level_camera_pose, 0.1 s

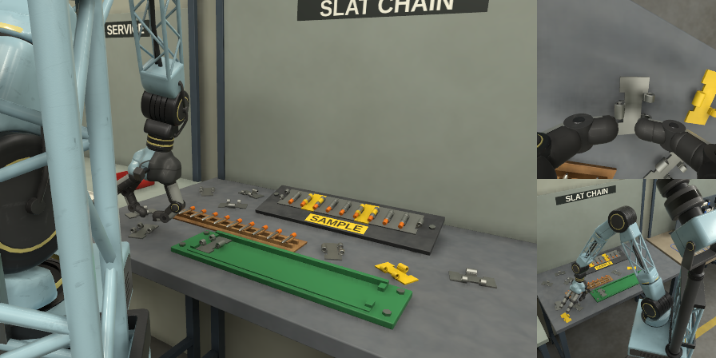R -281 353 927, -20 98 5, -96 -20 21, 15, tips 0 -20 158, 30 124 157, 0 18 161, -30 124 157. Camera 394, 1 26 96, 100 -2 0
R430588482480598505404480521015t500500500i500500500m500500500r500500500

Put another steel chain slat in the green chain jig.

R430589482480598505404479521016m500499500
